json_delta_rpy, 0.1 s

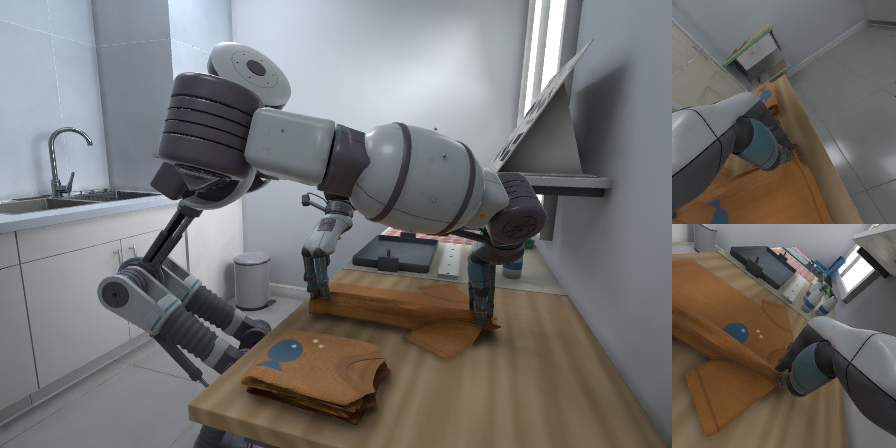R 709 -467 57, 2 2 -100, 29 96 2, 0, tips 20 46 153, 30 63 155, 6 61 153. L 391 -372 56, 0 -2 -100, 28 96 -2, 0, tips 20 -47 153, 29 -64 154, 3 -60 154. Base. Camera 430 -1160 358, 0 98 -19, 100 1 1

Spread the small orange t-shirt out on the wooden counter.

{"right": {"position": {"x": 1.3, "y": 4.1, "z": 6.8}}, "left": {"position": {"x": 1.5, "y": 4.7, "z": 6.7}}}
